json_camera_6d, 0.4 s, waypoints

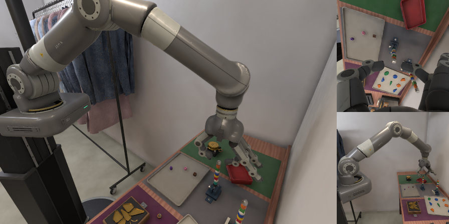R 173 168 535, 1 91 42, 88 20 -43, 40, tips 0 -33 158, 30 122 160, 0 31 160, -30 122 160. Base. Camera 1431, 0 -91 -42
{"arm": {"position": [0.173, 0.168, 0.535], "rotation": [0.475, -0.376, 0.795, 0.880, 0.197, -0.433], "gripper": 0.040, "thumb": [0.000, -0.033, 0.158], "index": [0.030, 0.122, 0.160], "middle": [0.000, 0.031, 0.160], "ring": [-0.030, 0.122, 0.160]}, "base": [0.000, 0.000, 0.000]}

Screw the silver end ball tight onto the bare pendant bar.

{"arm": {"position": [0.113, 0.110, 0.505], "rotation": [0.476, -0.374, 0.796, 0.879, 0.201, -0.432], "gripper": 0.040, "thumb": [0.000, -0.033, 0.158], "index": [0.030, 0.125, 0.157], "middle": [0.000, 0.031, 0.160], "ring": [-0.030, 0.125, 0.156]}, "base": [0.000, 0.000, 0.000]}
